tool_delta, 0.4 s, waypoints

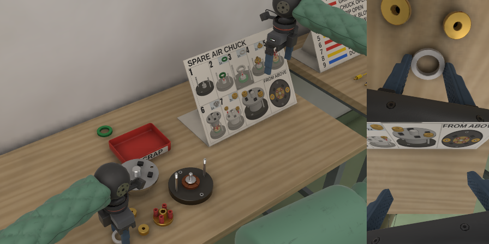R 304 741 1201, 0 100 0, 67 0 75, 110. L -175 967 702, 0 100 0, 57 0 -82, 47. Camera 986, 0 64 77, 100 1 0

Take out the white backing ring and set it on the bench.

R500500500500500500500 L500500504500500500514
